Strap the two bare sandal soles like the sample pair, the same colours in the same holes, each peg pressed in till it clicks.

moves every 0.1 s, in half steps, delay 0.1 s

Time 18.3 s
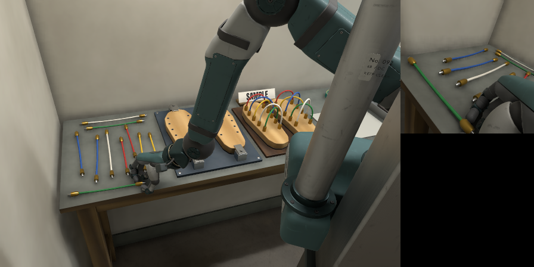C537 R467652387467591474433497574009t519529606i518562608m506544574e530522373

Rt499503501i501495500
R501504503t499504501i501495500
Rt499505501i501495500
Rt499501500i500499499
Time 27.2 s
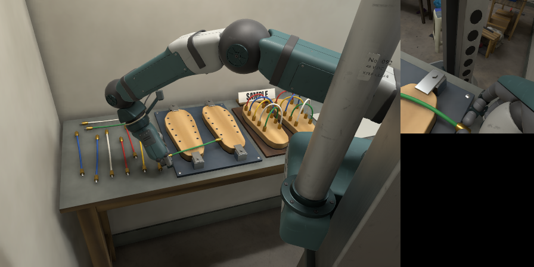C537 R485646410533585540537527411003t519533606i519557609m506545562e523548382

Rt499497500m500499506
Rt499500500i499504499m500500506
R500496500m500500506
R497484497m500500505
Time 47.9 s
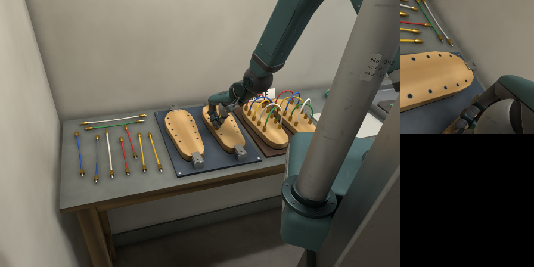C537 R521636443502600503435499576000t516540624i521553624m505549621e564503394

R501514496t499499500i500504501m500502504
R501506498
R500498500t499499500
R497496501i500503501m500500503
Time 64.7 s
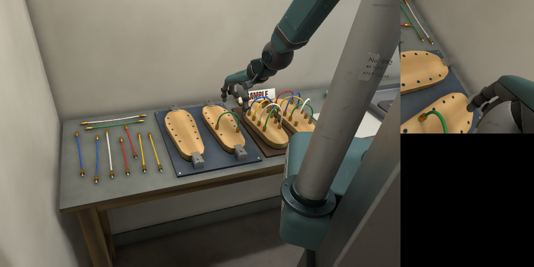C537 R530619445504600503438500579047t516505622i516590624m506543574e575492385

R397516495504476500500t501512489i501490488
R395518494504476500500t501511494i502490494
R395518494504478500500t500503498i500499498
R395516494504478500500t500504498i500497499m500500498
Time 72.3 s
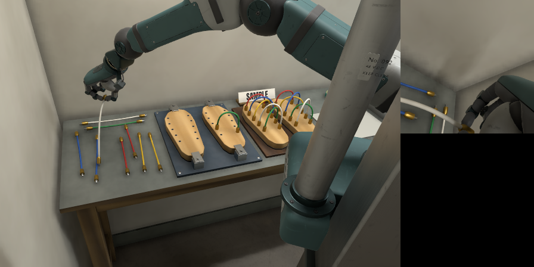C537 R435616441506597525401501517002t518532607i520553609m506545563e532529386

R534448466509470478500t500505497i501490494
R533454465509470478500t500506496i501489493
R533462465509468478500t500507495i501488492
R532474467507468477500t500507495i502488492
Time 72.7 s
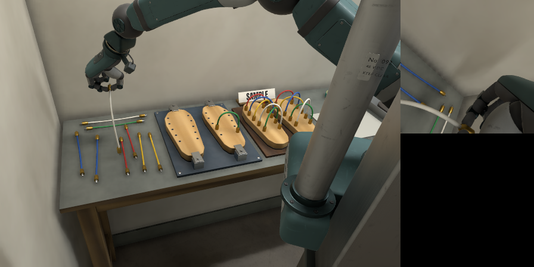C537 R442605434514593534401516497001t518533607i519554609m506545563e536519382

R532486467506468479500m500500499
R532496467506468479500
R532498467505468481500t500505496i502489493
R529500468505468481500t499501498i501492495
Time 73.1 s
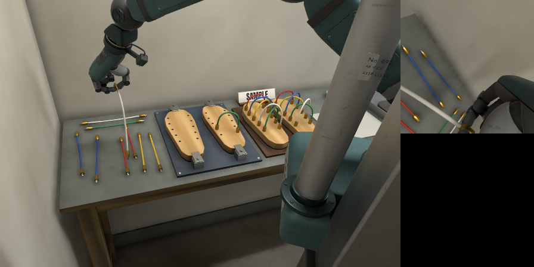C537 R449601427519588543408532475001t518534606i519554609m507545563e539514379

R531500469503468480500t499500499i501493496
R531500469503468480500i502492495
R531500469503466482500
R532500467503466482500t499502498
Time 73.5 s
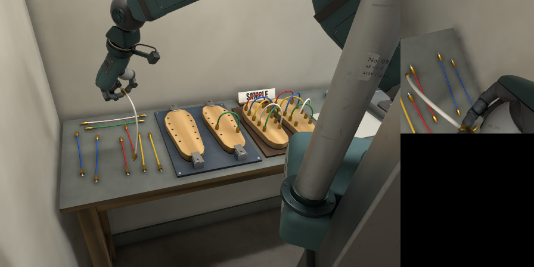C537 R455601421520584551422545457002t518532607i519553609m507545562e540510376

R532500467503466482500
R531500469500466483500t499503498
R533500470500466483500
R533498470500466483500
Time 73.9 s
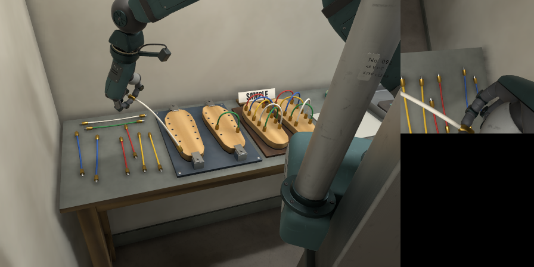C537 R462601415517581557441554440002t518532607i520553608m507545562e542507373

R533500470500466483500t500502498i500493496
R534500472498466482500
R539500476498466482500
R548500486496466483500
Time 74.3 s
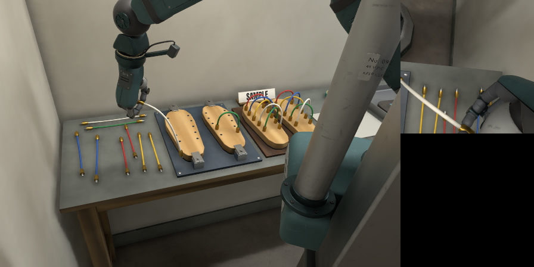C537 R468601409511579560464560428002t518532607i519553608m507545562e544504370

R565498504496468481500
R581500523495470481500
R591500535491472479500t499502498
R598500542488472480500t499503497i502492495
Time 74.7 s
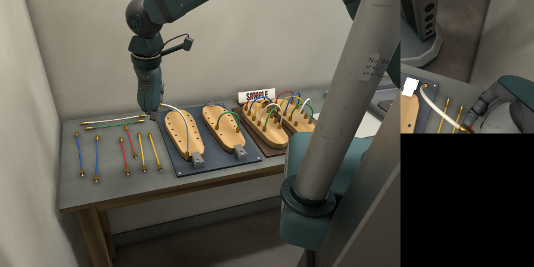C537 R481601409507580560490560421002t518532607i519553608m507545562e549500370

R599498544487474482500t499505497i502491494
R592506540485476483500t499506497i502490494
R561532526486478486500t500506496i501489493
R521560508489478489500t500507496i502488492
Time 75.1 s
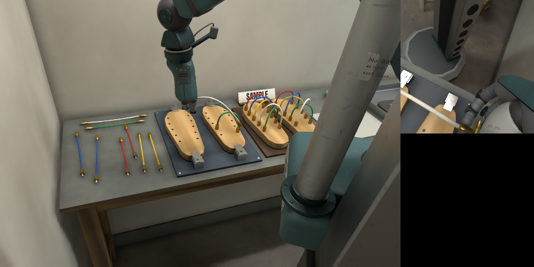C537 R501601417506584554513553416001t518533607i520553609m507545562e556497374

R480580490494482493500t500505496i503489492
R455586478499486497500t499502498i502492495
R444588474500488500500t499500498i502493495
R445586475500490500500t499502498i502491494
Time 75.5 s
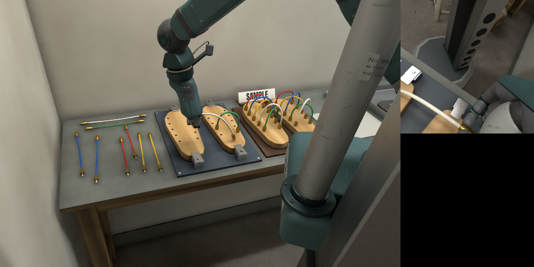C537 R499616417503587550527547416001t518533607i519554609m507545562e548504378

R452584479500490500500t499503497
R460580482501492503500t500505497i501490494
R469570486501494503500t499506497i501489493
R476560489499496502500t500507496i502488492
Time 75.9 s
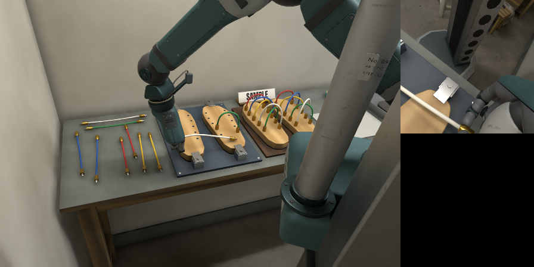C537 R489634412500587550533547418001t518533606i519553609m507545562e536517379

R483548494500496500500i503487491
R487534495t499503497i502490493
R493518497t499500498i502493495
R498506499501498503500i502493495
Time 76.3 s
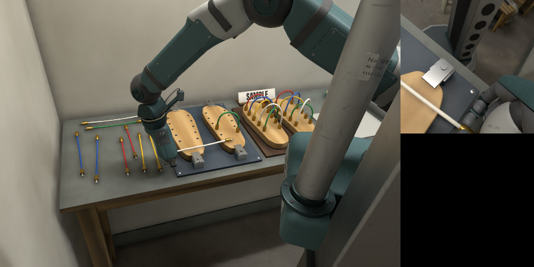C537 R485644410499587550535547419001t518533607i519554609m507545562e531525379

Ri502492495
R502498501i500493496
hold
hold
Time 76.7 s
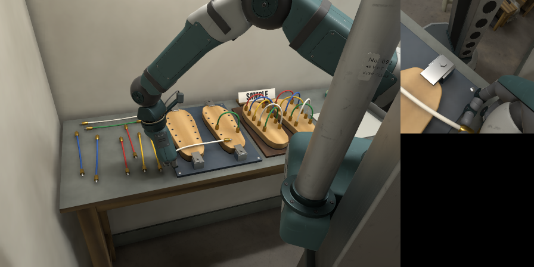C537 R484645410497586550535548419002t517532606i521553608m507545562e531526379

Rt500502499i500495497
Rt500501500i500499499
Rt500499500i500501500
Rt500496501i501503500
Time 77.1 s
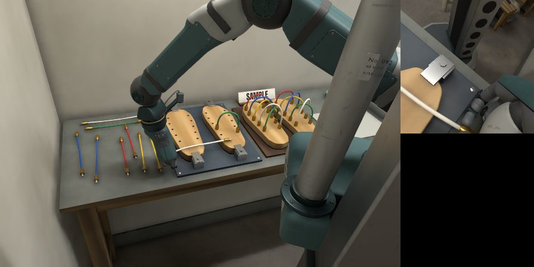C537 R484645410497586550535548419002t517532607i520553609m507545562e531526379

Rt500494501i501506500m500500501
Rt499491500i499513499m500499505
Rt500498499i498510499m500498507
Rt500503499m500498508
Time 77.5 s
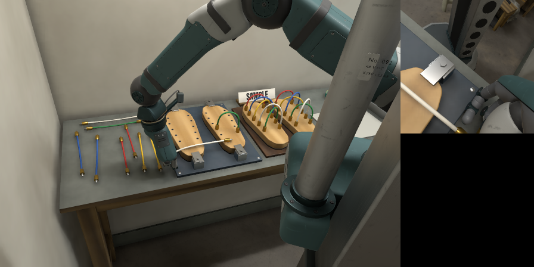C537 R484645410497586550535548419012t517526607i521560608m507544564e531526379

R501496498i498501500m500500506
R501486496m500501505
R500472494500502500500
R500456494502510501500i499500500
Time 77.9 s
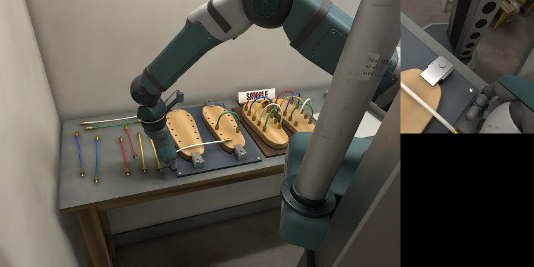C537 R484644410497586550535548419012t517528606i518566608m507543572e531525379

R500446496504518500500
R497446501506526502500
R499452504507530505500
R499458504510532508500
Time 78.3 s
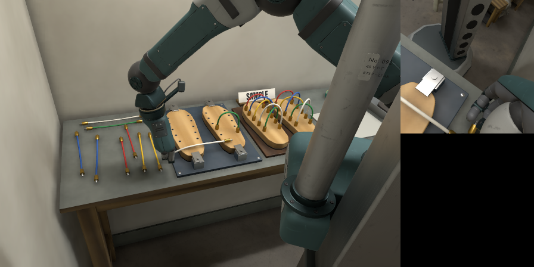C537 R484634409503585553525550417011t517529606i517566608m507544574e534519377

R499462504510530512500
R501470503511528517500
R502474501511526521500
R503478499510524523500
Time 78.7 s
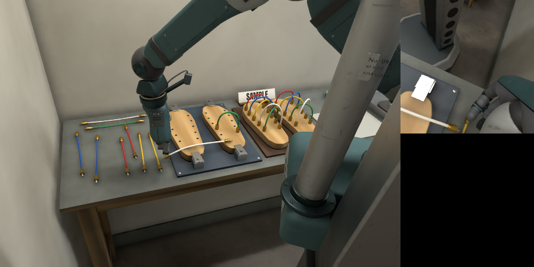C537 R484626410507581557503557418011t517529606i517566608m507544574e539512375

R501480498510522525500
R501480498510522525500
R501482498508520523500
R503488499505512515500
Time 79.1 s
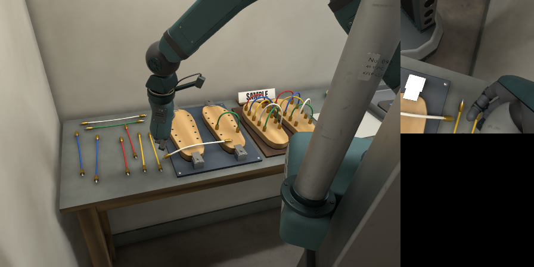C537 R484622410504578563479562424011t517529606i517566608m507544574e545504373

hold
hold
hold
hold
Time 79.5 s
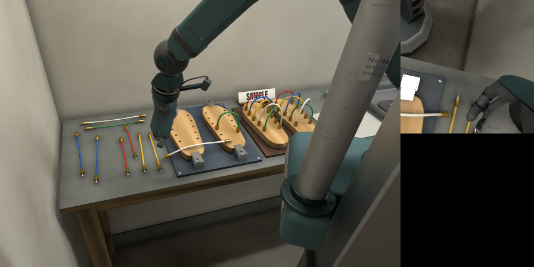C537 R484620410502577564471562427011t517529606i517566608m507544574e548502372

hold
hold
hold
hold
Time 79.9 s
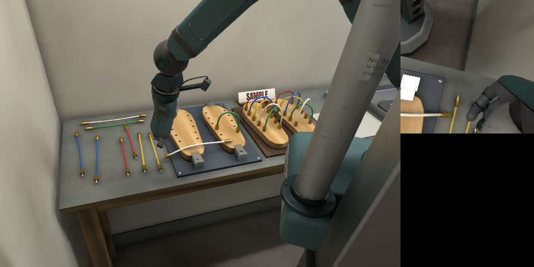C537 R484620410502577564471562427011t517529606i517566608m507544574e548502372

hold
hold
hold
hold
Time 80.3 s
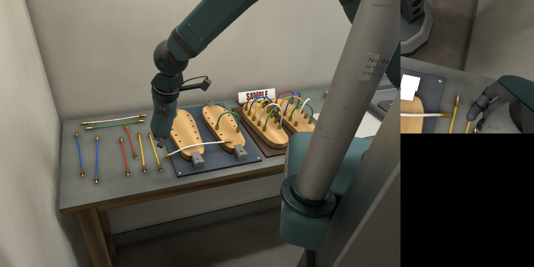C537 R484620410502577564471562427011t517529606i517566608m507544574e548502372

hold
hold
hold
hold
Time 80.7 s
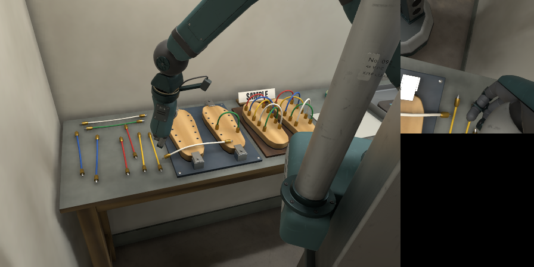C537 R484620410502577564471562427011t517529606i517566608m507544574e548502372

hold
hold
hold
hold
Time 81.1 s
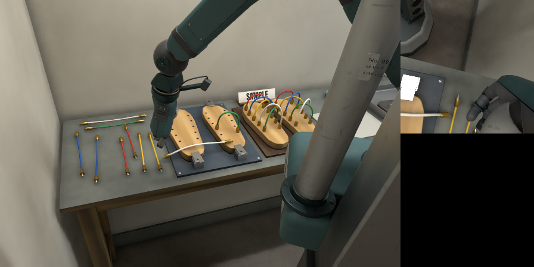C537 R484620410502577564471562427011t517529606i517566608m507544574e548502372

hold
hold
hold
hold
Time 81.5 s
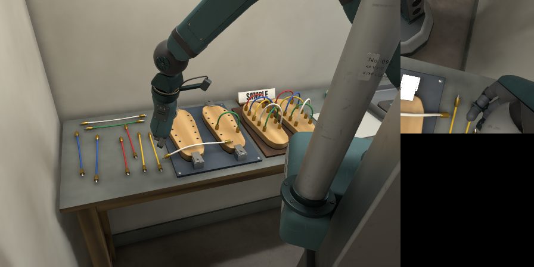C537 R484620410502577564471562427011t517529606i517566608m507544574e548502372

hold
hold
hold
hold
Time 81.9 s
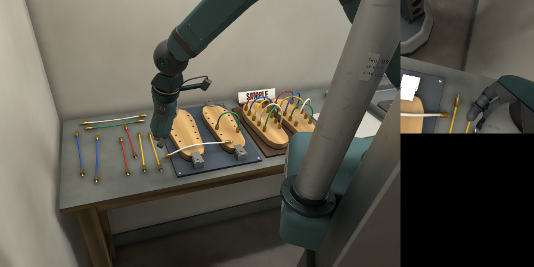C537 R484620410502577564471562427011t517529606i517566608m507544574e548502372

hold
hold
Rt501498503i500503505m500500503
Rt501489512i498513514m499501517
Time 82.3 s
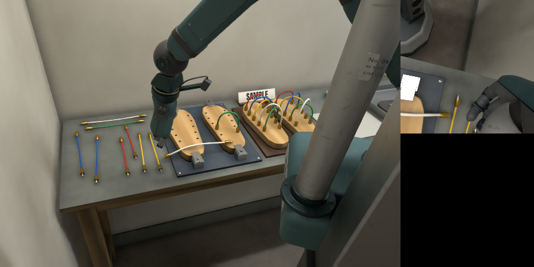C537 R484620410502577564471562427011t517529606i517566608m507544574e548502372

Rt501475518i501528517m498520540
Rt499466513i502531511m498544546
Rt498470505i505525502m499555533
Rt497482499m500545512
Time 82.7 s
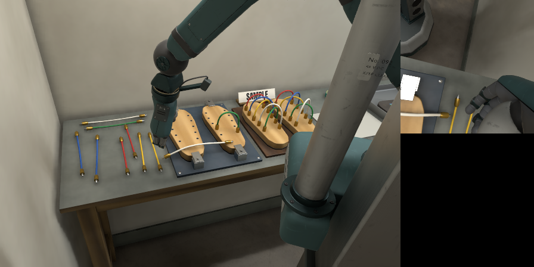C537 R484620410502577564471562427056t518506624i517593626m504560613e548502372

Rm500525501
Rm500511499
Rt500499500i501501500
R500500500500504500500t500512501i500491501m500492500
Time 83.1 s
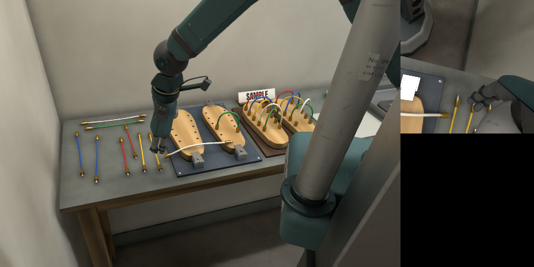C537 R484620410502577564471562427096t515488623i521605624m504605625e548502372

R500502500500516506500t500517501i500484501m500488500
R501504503500528511500t500515501i500485501m500488500
R504504501499534515500t500512500i500488500m500488500
R504504501497534514500t500514500i500488500m500488500
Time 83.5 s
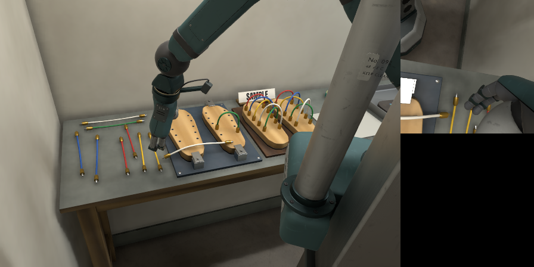C537 R484621410506577563461560430075t515503624i521591625m504595625e548501372

R504506501497534514500t500514500i500488500m500488500
R501506503496534516500t500512500i500488500m500488500
R504506501496534516500t500510500i500488500m500488500
R504504501496534516500t500509500i500488500m500488500
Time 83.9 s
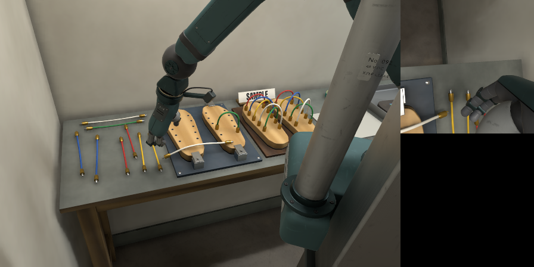C537 R485622410513579560439554442047t515517624i521577625m504581625e549500372

R504504501494534515500t500508500i500495500m500488500
R503504503494534517500t500503500i500496500m500495500
R503504503494534517500t500503500m500496500
R505504504494532517500t501503499i500496499m500499499
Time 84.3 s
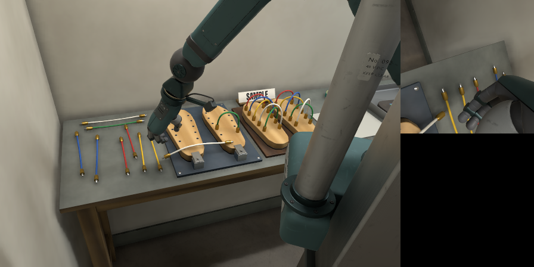C537 R486623411518583553421544457026t515526625i521567626m504567625e550500372

R505504504494532517500t500501500i500499500m500499500
R506506502494532517500t500501500m500499500
R504504501491532518500
R503504503491532518500
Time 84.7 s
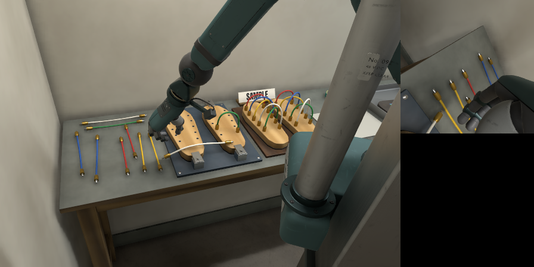C537 R487624411519588544408532476023t515528624i521565625m504566625e552499373

R505504504491532518500
R507504505491532518500
R505504504490532520500
R506504502490530520500
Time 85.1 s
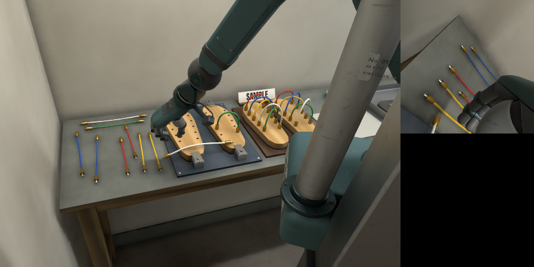C537 R488625411516593534402518496022t515529624i521565626m504565625e553498374

R506506502490530520500
R507504505488530519500
R507504505488530519500
R507504505488530521500
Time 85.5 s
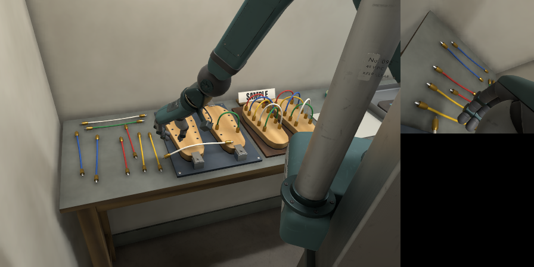C537 R489626412509597524402505518022t515529624i521565626m504565625e553498375

R507506503488528521500
R507506503488528521500
R507506503488528521500
R507506505487528523500
